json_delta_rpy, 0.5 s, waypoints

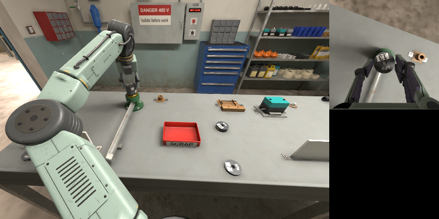R 781 308 141, 29 16 -94, 49 -87 0, 57. Base. Camera 241 17 417, 78 16 -60, 20 -98 0

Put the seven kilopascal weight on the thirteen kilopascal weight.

{"arm": {"position": {"x": -6.9, "y": -8.6, "z": 11.8}, "grip": 0.65}}
